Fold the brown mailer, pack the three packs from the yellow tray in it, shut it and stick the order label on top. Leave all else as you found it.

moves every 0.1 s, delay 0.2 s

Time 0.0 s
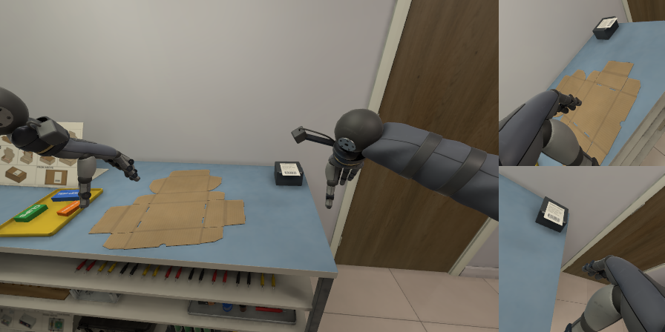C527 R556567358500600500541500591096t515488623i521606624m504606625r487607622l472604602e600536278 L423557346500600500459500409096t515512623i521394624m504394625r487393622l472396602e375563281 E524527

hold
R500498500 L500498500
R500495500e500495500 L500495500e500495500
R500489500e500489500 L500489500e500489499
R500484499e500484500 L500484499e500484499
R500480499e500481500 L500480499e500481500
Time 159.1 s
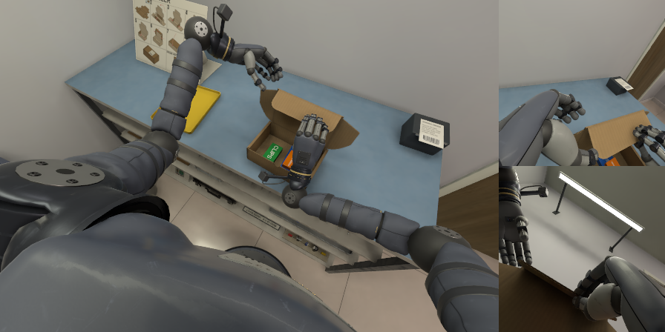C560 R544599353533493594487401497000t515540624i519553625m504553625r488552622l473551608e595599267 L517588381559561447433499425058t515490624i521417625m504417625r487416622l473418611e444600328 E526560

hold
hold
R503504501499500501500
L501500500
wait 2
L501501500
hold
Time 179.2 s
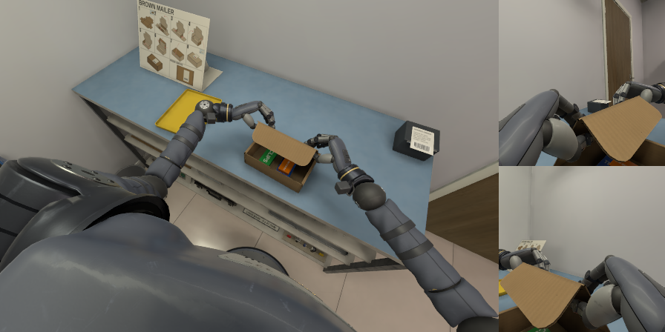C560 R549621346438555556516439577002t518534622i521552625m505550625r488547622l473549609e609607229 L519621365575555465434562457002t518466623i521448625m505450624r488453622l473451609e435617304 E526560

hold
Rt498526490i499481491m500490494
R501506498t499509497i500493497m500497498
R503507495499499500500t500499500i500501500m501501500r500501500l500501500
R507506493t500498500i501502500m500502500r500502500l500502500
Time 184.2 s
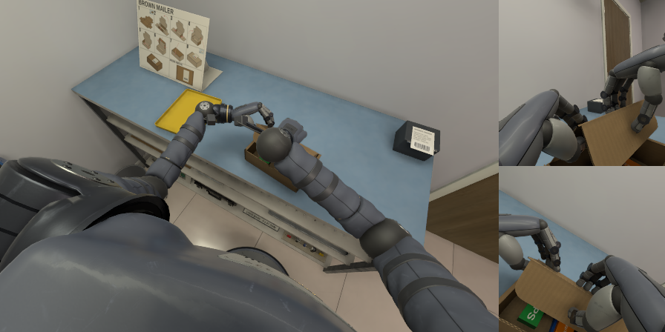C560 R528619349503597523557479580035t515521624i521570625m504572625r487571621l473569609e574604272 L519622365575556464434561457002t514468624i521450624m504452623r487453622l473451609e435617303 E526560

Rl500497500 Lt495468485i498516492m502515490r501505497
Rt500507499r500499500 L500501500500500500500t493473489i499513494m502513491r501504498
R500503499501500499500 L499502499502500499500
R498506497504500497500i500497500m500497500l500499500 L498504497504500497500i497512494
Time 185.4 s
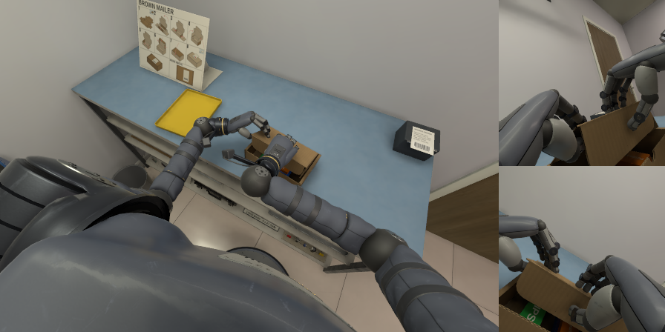C560 R525628345520586547550450570029t515524624i521567625m504569625r487569621l473565609e574609267 L516628361585548479448582475002t513469624i520451624m504452623r487454621l473451609e439621295 E526560

R499509497505500496500 L499505498505500497500i498518490
Lm501515490
Rt500504499i499497499 L500500500501500500500t500460480
hold
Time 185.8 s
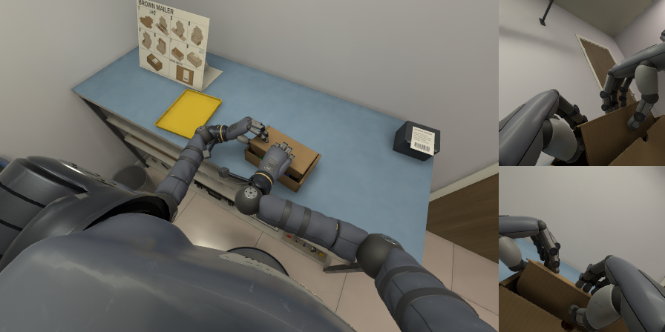C560 R524633343528576558544436563028t515524624i521567625m504569625r487569621l473565609e573611265 L515632360590542485456589487003t513469624i521451624m505452623r487454621l473451609e442622293 E526560

Rm500496499
Rt500502500i500498500m500498500 Lt499478492i499509496m501508495r501502499
R501501500498501502500t500500501i501500500m500499500 L499501501t500500499i500501500m501500500r500500501
R501500500497501503500t500498500i501502500m500502500r500502500l500502500 L497501502t500501500i500498500m500499500r500498500l500498500
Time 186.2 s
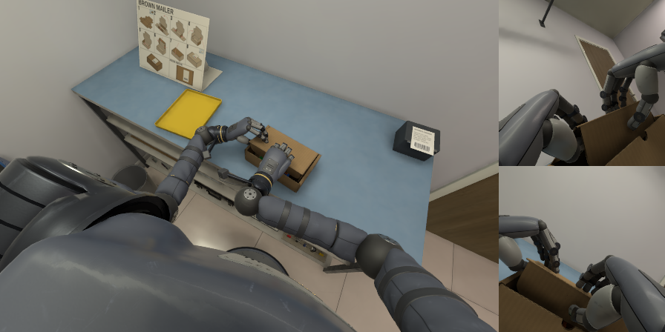C560 R524633343529576558544436563028t516525624i521567625m504569625r487569621l473565609e573611265 L515632359590541485457589487003t512469624i521451624m504452623r487454621l473451609e442622293 E526560

R501499500495500504500t500497500i500503500m500503500r500503500l500503500 L494502503t499502500i500497500m498497500r500497500l500497500
R500498501494500504500t500497499i500504500m500505500r500505500l500505500 L491502506t499503500i500497500m499496500r500497499l500495500
R500498502493501505500t499493500i500508500m500508500r500508500l500512500 L489501508t500505500i500489500m499489501r499491500l500488500
R500497502493501506500t499492500i500508500r500507500l500513500 L488500509500501500500t502503500i500488500m499487501r500486500l499485500
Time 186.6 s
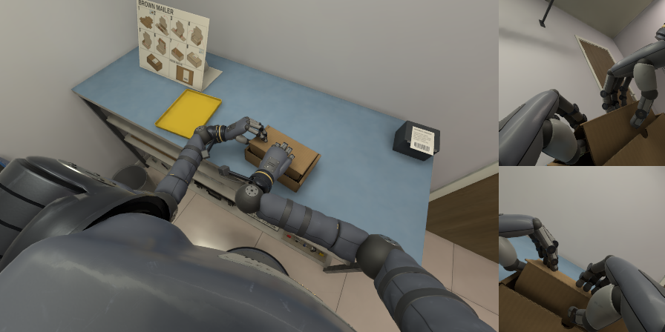C560 R524633343525580554547441566034t516521625i521570625m504571625r487571621l473567609e572611265 L514633361590542485456589487010t513473624i521447625m505449623r487451622l473449609e442622294 E526560

R500497501492501506500t499493500r500505500 L488500509t503501500i500488499m499487501r500486500l500488500
R500498500492501505500t500495500i499503500m500502500e500498504 L488500509t502498500i500493500m500494501r501489500l500493500
R500498500492500505500t500501500 L487500511i500499501m500499501r501496500
R500497501492500506500 L483499514t500496500i500502501
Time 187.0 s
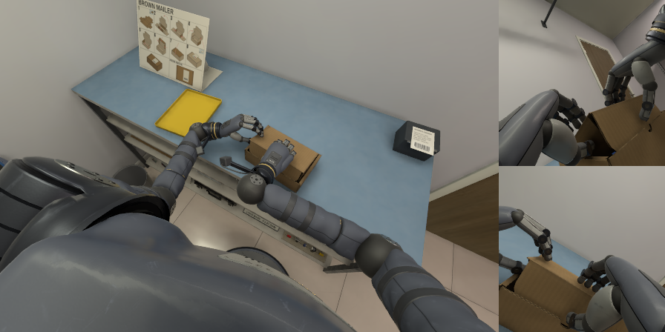C560 R524632343519588544553453571050t515513624i521578625m504579625r487578621l473580609e572611265 L509633364590542484456589488027t514477624i521434624m504435624r487437621l473434609e440621297 E526560

R500497501492501506500m500499500 L479497518t500496500
R499498501493501506500m500498500 L477496519
R499499501494501505500 L479496517
R499502499494500504500 L485497512
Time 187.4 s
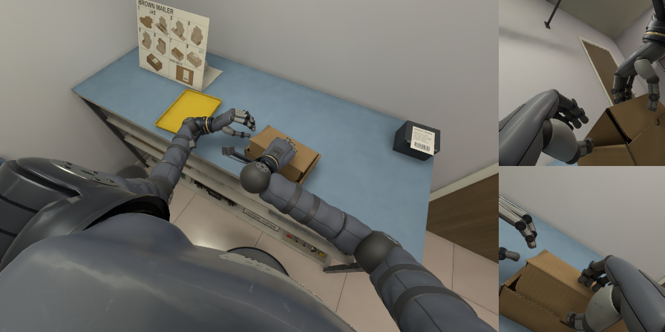C560 R523631343512593533557466575050t515515624i521579625m504580625r487578621l473580609e571610266 L501632371590542484456589488022t515472624i521435625m504435625r488435621l473433609e438618303 E526560

R497508496494500504500m500497499
R495512494494500505500m500496499 L499500501
R495513493495500505500
R496512494496500503500m500496500
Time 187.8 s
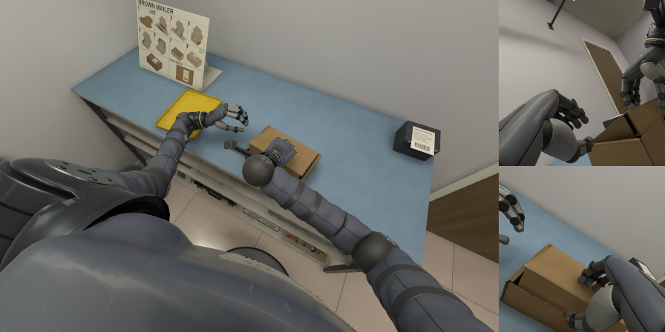C560 R522633342506597525559476577050t515515624i521579625m504580625r487578621l473580609e570610266 L495631375590542484456589488021t515471624i521435625m504435625r488435621l473433609e437615308 E526560

R498511497497500502500
R499510498497500502500m500497500
R499509498498500502500e501500499
R499507499
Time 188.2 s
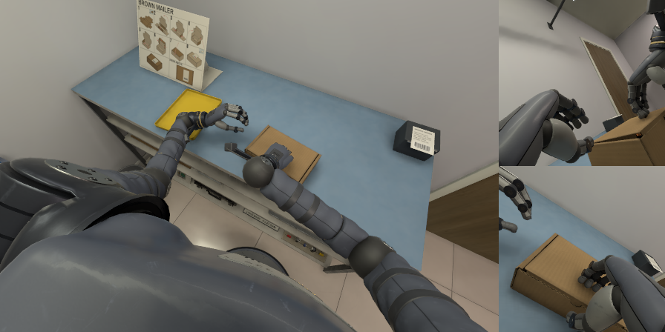C560 R521637340502598519559483579048t515515624i521579625m504578625r487578621l473580609e569612264 L496631375589542484456589488021t515471624i521435625m504435625r488435621l473433609e437615308 E526560

R500503500499500501500
hold
Rm500499501
hold
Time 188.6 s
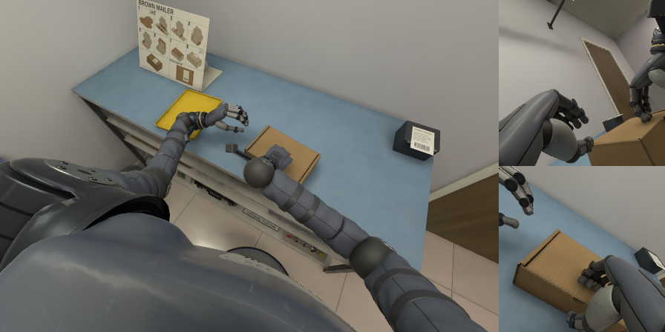C560 R520639339500598518560486579048t515515624i521579625m504577625r487578621l473580609e569612264 L495631375589542484456589488021t515471624i521435625m504435625r488435621l473433609e437615308 E526560

R500497499t500505500i500495500m500496501r500495500l500496500 L501500500500500502500t500509500i500491500m500491500r500491500l500491500
R500488500500500500500e502495506 L502499500501501505500t500517500i500483500m500483500r500487500l500483500
R511482501502500499500t500505500m500495500r500495500l500496500e513492507 L503497499502502508500t500518500i500482500m500482500r500482500l500483500
R528485502505500496500t500504500i500496500r500497500l500496500e527493500 L505495499503503510500m500488500e489496502
R544492502507499495500t501510498i500495499m500497499e537495490 L506495498503504512500l500495499
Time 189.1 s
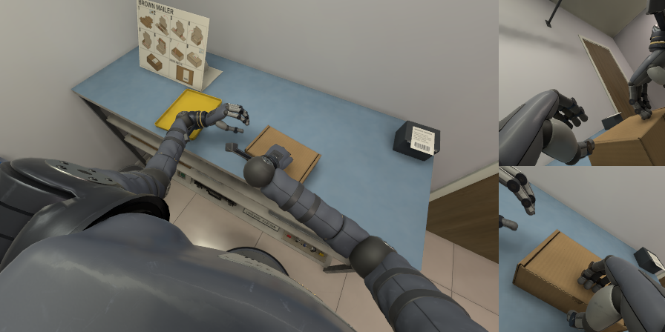C560 R520637339500598518560486579042t515518624i521575625m504574626r487575622l473578609e570612265 L496631375588545484453588489036t515478624i521428626m504428625r488428622l473425610e436614308 E526560

R551496502508498494500t500502500i500498500m500499500e542495483 L506495499504504513500
R554498503509499493500t500511498i500495499m500496499e543493480 L507495499504503513500
R553500503509499493500t499497501i500501501m500501500e541492478 L506495499504503513500
R552501503509499493500m500501500e539491476 L506495499503504513500
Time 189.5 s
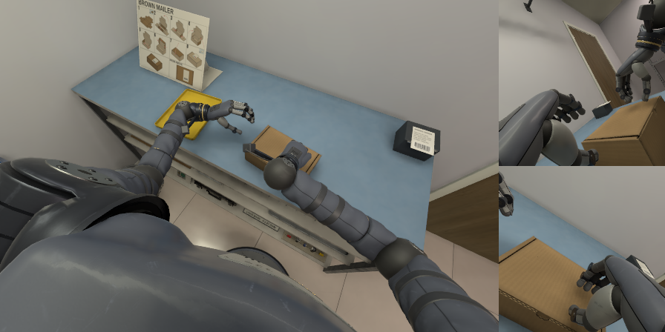C560 R537633340507596527557474578030t516526624i521570625m504571625r487572621l473574609e584609261 L498630374578560482438579495059t515490624i521416625m504416625r488416622l473413609e432612309 E526560

R553502502509499493500e537490475 L506495499503504513500
R553503502509498493500e534488474 L506495499504504513500
R553504502509498493500e531487473 L506495499504504513500
R553504502509499493500e527487474 L507495499504504513500
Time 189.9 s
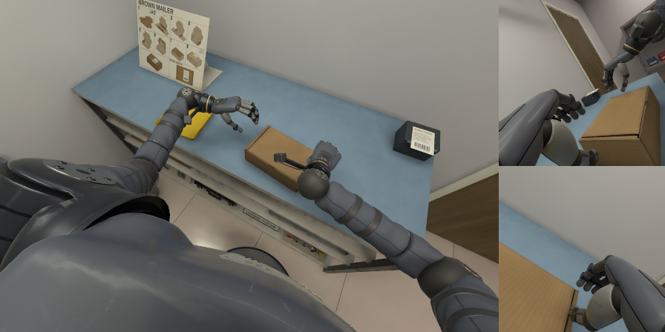C560 R560633342516591539553458574033t515524624i521571626m504571625r487572621l473574609e601605252 L500628374564575481424565503060t515491624i521416625m504416625r488416622l473413609e429609312 E526560

R553504502509499493500e523487475 L507496498503503513500
R553504502509499493500e520488477 L507495498503503513500
R554505502509499493500e517488479 L506495499504504513500
R553506502509499494500e514490481 L506496499504504513500
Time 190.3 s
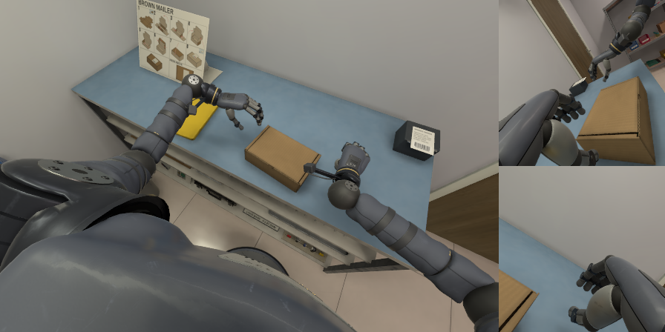C560 R583634344524582551546444569033t515523624i521571626m504571625r487572621l473574609e613599241 L502627373547587483413549510060t515491624i521416625m504416625r488416622l473413609e428606317 E526560

R553506502508499494500e512491483 L507496499503504513500
R553506501508499494500e509492486 L507496498503504513500
R553505501508499493500e507493489 L507495498504504513500
R553505501508499494500e504496493 L506496498504504513500
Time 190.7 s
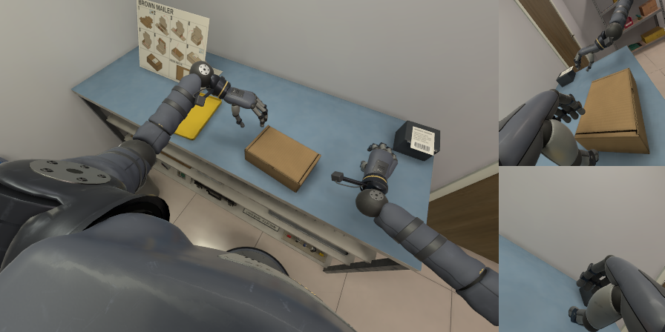C560 R606636345530573562539431562033t515523624i521571626m504571625r487572622l473574609e620595232 L504625373528595485406530518060t515491624i521416625m504416625r488415622l473413609e429601322 E526560

R553505501508499494500e503497497 L507497498503504513500
R553505501508499494500e502497502 L507496498503504512500
R553505500508499494500e500498506 L507497499504503512500
R548503500507499495500 L506497499503503511500
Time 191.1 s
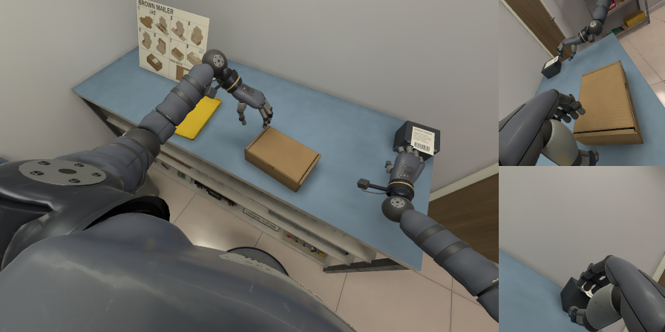C560 R630638346536562570531421554033t515523624i521571626m504571625r487572622l473574609e622592229 L506624372507599489404510524060t515491624i521416625m504416625r488415622l473413609e433597328 E526560

R538502500506499496500 L505497498502503509500
R524501500 L502498499501502505500
R510500500502500499500 L500500500501500502500
hold
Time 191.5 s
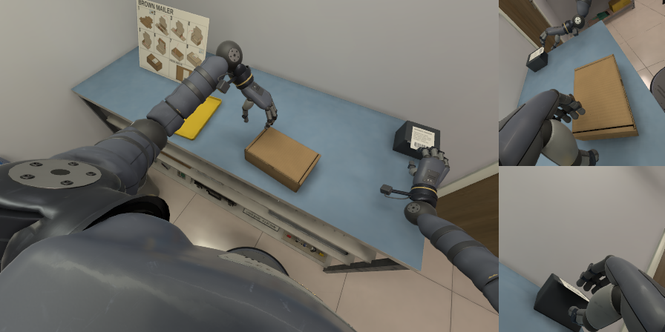C560 R650640347539551577523414546033t515523624i521571626m504571625r487572621l473574609e621592233 L508623372491599494405493529060t515491624i521416625m504416625r488415622l473413609e437593332 E526560

R499499500
hold
hold
hold
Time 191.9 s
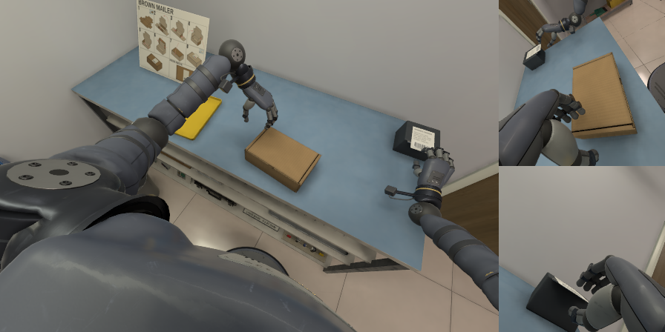C560 R653639347539550578522413544033t515523624i521571626m504571625r487572621l473574609e621592234 L508623372489599495405491529060t515491624i521416625m504416625r488415622l473413609e438593332 E526560

R501500500
hold
R500500500
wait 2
R503500507t500505500i500494500m500496500r500495500l499496500
R507500514
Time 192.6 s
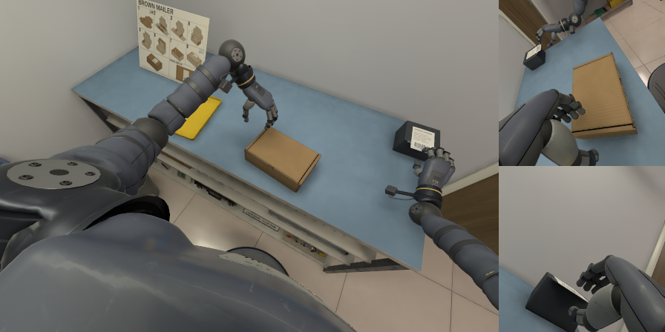C560 R653639347539550578523413544033t515523624i521571626m504571625r487572621l473574609e621592234 L508623372489599495405491529060t515491624i521416625m504416625r488415622l473413609e438593332 E526560

R509500518t500505500i500494500m500496500r500495500l500495500
R508500517t500505500i500494500m500495500r500495500l500495500
R507500515t500504500i500494500r500495500l500495500
R507499512t500504500i500494500m500495500r500495500l500495500
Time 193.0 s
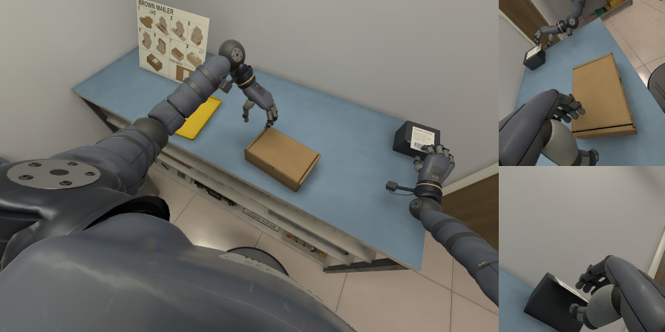C560 R656640352539550578522413544024t515527624i521566626m504568625r487567622l472570609e619593240 L508623372489599495405491529060t515491624i521416625m504416625r488415622l473413609e438593332 E526560

R504499507t500505500i500494500m500495500r500495500l500495500
Ri501494500m500495500r500495500l500495500
R500500500t500505500i500493500m500495500r500495500l500495500
Rt500505500i500493499m500495500r500495500l500495500
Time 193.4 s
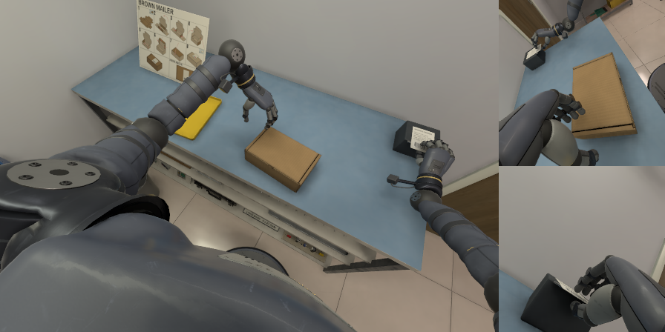C560 R658639357539550578522413544013t515532625i521559626m504562625r487562622l472564609e616593246 L508623372489599495405491529060t515491624i521416625m504416625r488415622l473413609e438593332 E526560

Rt500505500i500495499m500495500r500495500l500495500
Rt500505500i500498499m500495500r500495500l500494500
Rt500503500m500495500r500495500
Rt500504499i500495499m500500499r500494500l500494500
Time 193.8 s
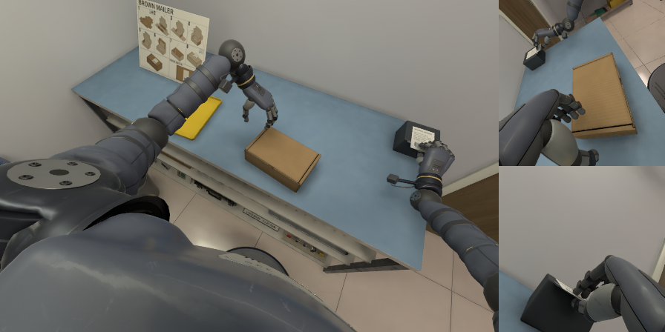C560 R658639357539550578523413544004t515536625i521554626m504556625r487556622l472558609e616593246 L508623372489599495405491529060t515491624i521416625m504416625r488415622l473413609e438593332 E526560

Rt501510496i499491497m500499498 L501500500
R500500500t502517494i499488496m500497498r501497499
R499495498t502519493i499488495r501496498
R498489496m500497499r501495498l500499500
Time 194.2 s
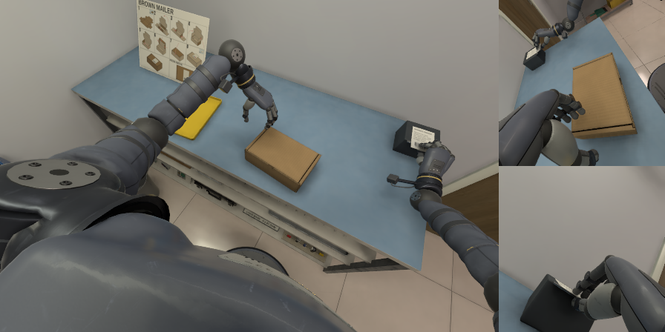C560 R658639357539549578522413544001t515538625i521553626m504554625r487551623l472551610e617593246 L508623372489599495405491529060t515491624i521416625m504416625r488415622l473413609e438593332 E526560

R495480491i499488495m501496499l500499500
R493472486t502515494m501495498
R492465484
R489462484m500494497e518481469
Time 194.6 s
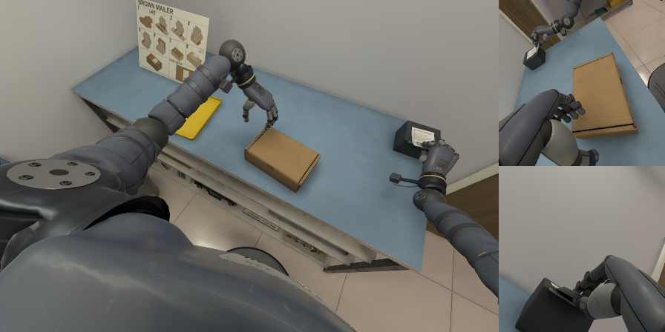C560 R657634355539550577523413544000t515542624i522551626m504554625r487548622l472550609e620591240 L508623372489599494405491529060t515491624i521416625m504416625r488415622l473413609e437593332 E526560

R476467488500500500500e513485475
R462476493500501500500e506493484
R451484497500502500500e500502493
R447490499500502500500e496507501
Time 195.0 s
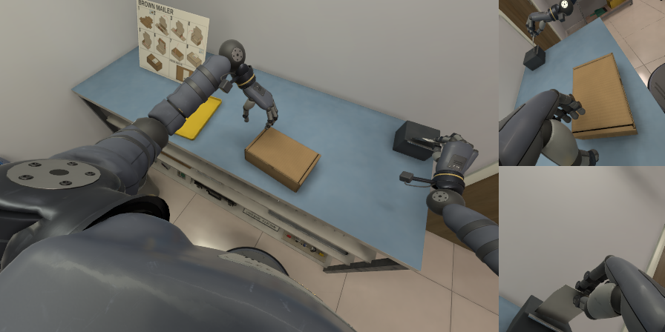C560 R651620349539550577523413544000t515542624i522551626m504554625r488546621l472549609e627584228 L508623372489599495405491529060t515491624i521416625m504416625r488415622l473413609e437593332 E526560

R445494501500502500500e493512506
R446495502500502500500e490515510
R446497501500502500500e487517513
R446498501500503500500e485518516
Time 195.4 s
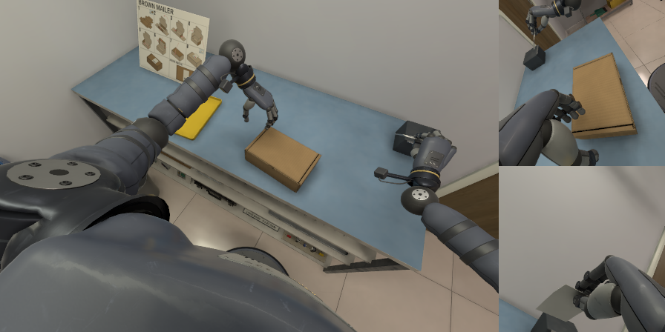C560 R630614348542550576524413544000t515542624i522551626m504554625r488546621l472549609e626586227 L508622372489599495405491529060t515491624i521416625m504416625r488415622l473413609e438593332 E526560

R445499501500503500500e482520519
R445500502500502500500e478521520
R446500501500502499500t503514495m500493497e475521521
R446501501500503499500e472522522
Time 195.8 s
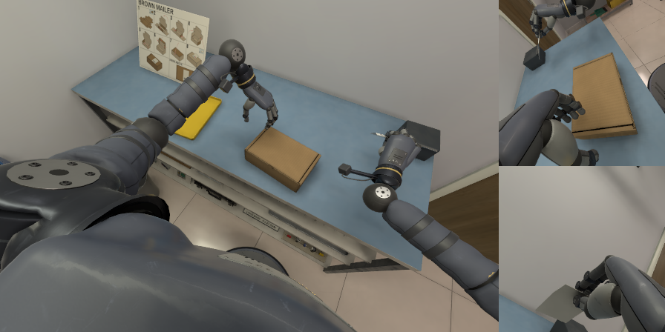C560 R606613348545550574526414543000t515542624i522551626m504554625r488546621l472549609e619594234 L508622372489599495405491529060t515491624i521416625m504416625r488415622l473413609e438593332 E526560

R445501501e469522522
R445501501501502500500e466520522
R446501500501502500500e464519522
R446501499500503500500e461517521
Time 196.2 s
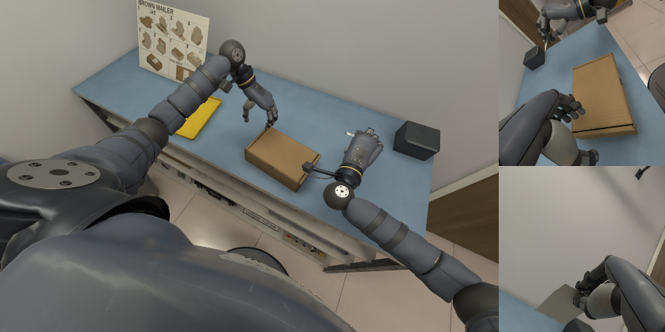C560 R583614348548550572527413542000t515541624i522551626m504553625r488546621l472549609e607604243 L508623372489599495405491529060t515491624i521416625m504416625r488415622l473413609e438593332 E526560

R446501499e459515521
R446501499500502501500e457513519
R446501499500502500500e455511518
R447499499500502500500e455507516
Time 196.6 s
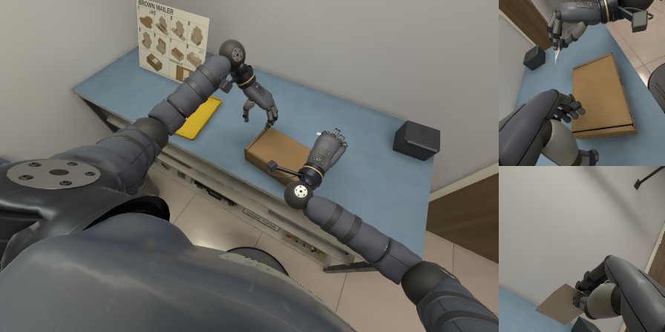C560 R559614348550550571529413541000t515541624i522551626m503553625r488546621l472549609e591611252 L508623372489599495405491529060t515491624i521416625m504416625r488415622l473413609e438593332 E526560

R455500498m501494496e462505513
R467500498500501500500
R483499499
R495499500
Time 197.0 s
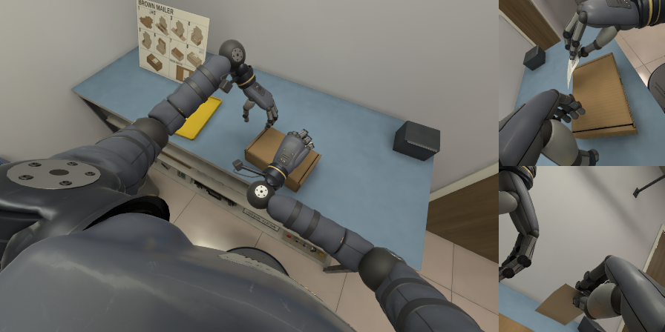C560 R538614347552550569530413540000t515541624i522551626m504553625r488546621l472549609e573615259 L509623372489599495405491529060t515491624i521416625m504416625r488415622l473413609e438593332 E526560

hold
hold
R501507500 L506503496
R501514500 L512505492
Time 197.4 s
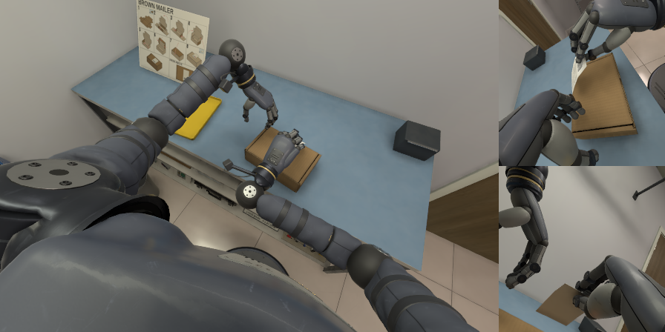C560 R533614347553550569530413540000t515541624i522551626m504553624r488546621l472549609e568615260 L508622372489599495405491529060t515491624i521416625m504416625r488415622l473413609e438593332 E526560

R501518499 L517507488
R500518499 L519508487
R497517496 L519509487
R495516494 L519508487
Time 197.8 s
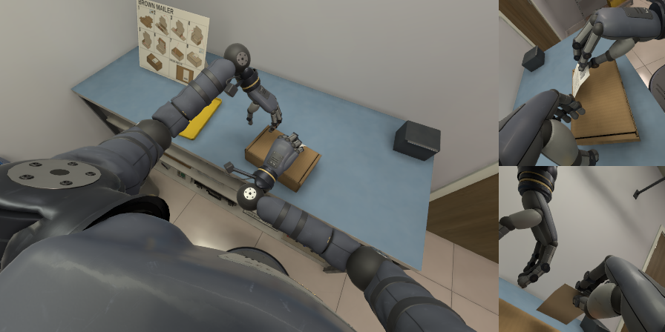C560 R533619347553550569530413540000t515541624i522551626m504553624r488546621l472549609e568616258 L513624369489599495405491529060t515491624i521416625m504416625r488415622l473413609e440595331 E526560

R494516493 L517508487
R495516493 L516508487
R495515493e495501497 L514508489
R495516494e495501498 L513507489
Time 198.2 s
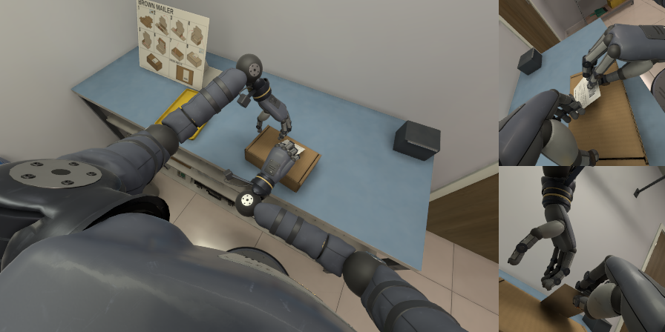C560 R532626345553550569530413540000t515541624i522551626m504553624r488546621l472549609e566617256 L521628364489599495405491529060t515491624i521416625m504416625r488415622l473413609e444597330 E526560

R495516495m501493496 L512506490
R496515495 L511506490
R498509496r501497499 L510508490
L508510491
